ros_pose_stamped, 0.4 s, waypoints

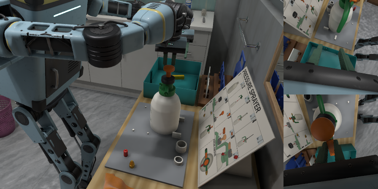R 495 67 269, 0 -1 -100, -99 -11 0, 17. L 512 264 245, 7 -65 -76, -99 -11 0, 44. Base. Camera 610 -708 651, -23 80 -55, 96 29 1
right_pose: {position: {x: 0.4952, y: 0.0670, z: 0.2687}, orientation: {x: 0.746, y: -0.666, z: 0.003, w: 0.002}}
right_gripper: {position: 0.0171}
left_pose: {position: {x: 0.5118, y: 0.2641, z: 0.2455}, orientation: {x: 0.701, y: -0.624, z: 0.258, w: 0.231}}
left_gripper: {position: 0.0444}
base: {forward: 0.0000, left: 0.0000, turn_left: 0.000}

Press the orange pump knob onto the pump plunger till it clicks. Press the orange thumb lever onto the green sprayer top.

right_pose: {position: {x: 0.4972, y: 0.0655, z: 0.2677}, orientation: {x: 0.746, y: -0.666, z: 0.004, w: 0.002}}
right_gripper: {position: 0.0071}
left_pose: {position: {x: 0.5122, y: 0.2635, z: 0.2456}, orientation: {x: 0.701, y: -0.624, z: 0.257, w: 0.229}}
base: {forward: 0.0001, left: 0.0000, turn_left: 0.000}
